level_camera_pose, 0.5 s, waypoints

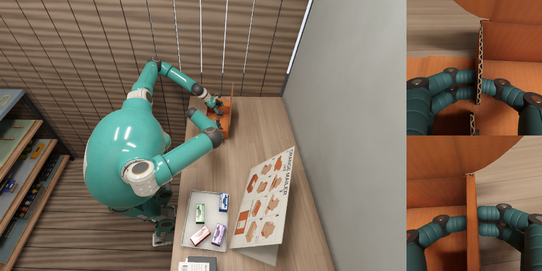R 107 1002 873, 72 69 -8, -13 1 -99, 9, tips 0 -15 125, 12 10 127, -12 11 127. L 123 1014 1090, 70 71 -9, -12 0 -99, 0, tips 0 10 129, 12 -4 130, -12 -5 129. Base. Camera 1030, -1 75 66, 100 1 0
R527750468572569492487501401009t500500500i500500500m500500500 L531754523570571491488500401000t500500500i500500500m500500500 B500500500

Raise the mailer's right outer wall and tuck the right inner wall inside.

R527754468574566488485499401006t500500502i500499501m500499502 L531757523573567490488499401000t500484488i500514491m500512492
